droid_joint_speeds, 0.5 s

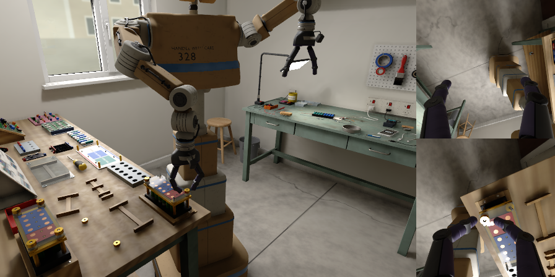R joints 78 11 -116 59 -59 3 -123, 440 -199 898, 0 0 -100, -9 -100 0, 30, tips 0 -24 146, 0 23 146. L joints 135 39 -116 108 -84 33 -117, 362 305 1242, 0 0 -100, 0 -100 0, 126, tips 0 75 146, 0 -74 147. Torso joints 666. Base. Camera 1157 -440 1371, -85 38 -36, 41 91 0

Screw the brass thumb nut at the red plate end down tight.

[0.17, -0.09, -0.49, 0.12, 0.36, 0.26, -1.46, 0.76, 0.000, 0.000, 0.000, 0.000, 0.000, 0.000, 0.00, 0.00, 0.00, 0.00, 0.00, 0.00, 0.00, 0.00, 0.000, 0.000, 0.000, 0.000, 0.000, 0.000, 0.000, 0.000, 0.000, 0.000]
